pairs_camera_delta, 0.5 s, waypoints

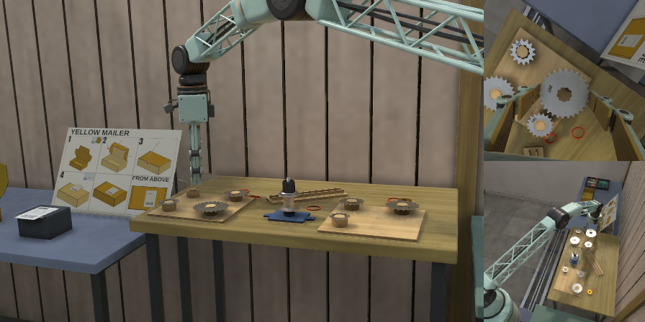R -136 37 1657, 3 97 22, -7 -22 97, 109. Base. Camera 463, -4 -98 -21

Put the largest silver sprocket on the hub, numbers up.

position x=+155 y=-20 z=-131 rotation rx=-0.3 ry=+6.2 rz=+1.0 grip=-9 | base forward=+0 left=+0 turn_left=+0.0
